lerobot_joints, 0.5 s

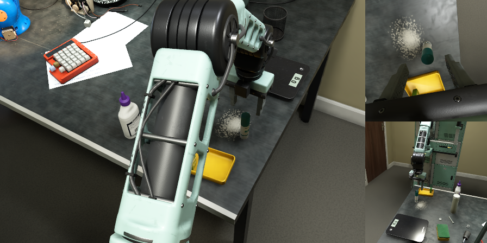R joints -16 53 -9 81 10 46 4, 808 -6 133, 0 0 -100, 0 -100 0, 64. Torso joints 686. Camera 194 -252 885, 50 38 -78, 52 -85 -8
{"j1.pos": -16.4, "j2.pos": 53.5, "j3.pos": -9.0, "j4.pos": 80.9, "j5.pos": 10.1, "j6.pos": 46.4, "j7.pos": 4.2, "grip.pos": 58, "t1.pos": 686.4}

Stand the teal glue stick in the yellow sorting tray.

{"j1.pos": -16.3, "j2.pos": 55.4, "j3.pos": -8.6, "j4.pos": 81.1, "j5.pos": 10.3, "j6.pos": 44.3, "j7.pos": 4.0, "grip.pos": 58, "t1.pos": 686.4}
